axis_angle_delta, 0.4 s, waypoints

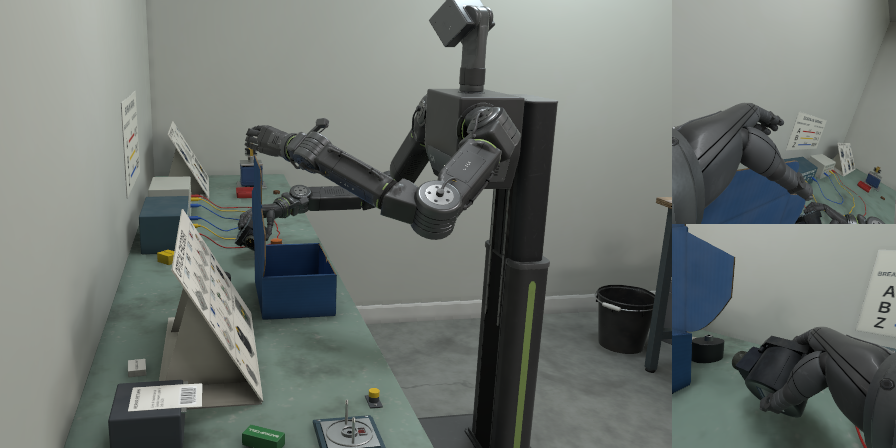R 596 -238 93, 37 64 -67, 87 1 50, 66, tips 12 1 105, 18 82 106, 3 77 106, -10 78 102, -23 79 90. L 573 64 404, -4 -96 -29, -90 16 -41, 81, tips 13 10 103, 18 -89 104, 3 -89 105, -11 -90 102, -24 -88 86. Base. Camera 718 1725 655, -17 -95 -26, -98 18 2

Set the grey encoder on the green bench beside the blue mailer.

right position: -1.7 0.6 -2.8; rotation: -0.12 -0.99 0.02 15.9; gripper: 5.0; thumb: 0.3 4.2 -0.4; index: -0.1 -2.1 0.2; middle: 0.1 -1.9 -0.3; ring: 0.0 0.0 0.0; little: 0.0 0.0 0.0
left position: 0.0 0.0 0.0; rotation: 0.89 -0.02 0.46 0.1
base: 0.0 0.0 0.0
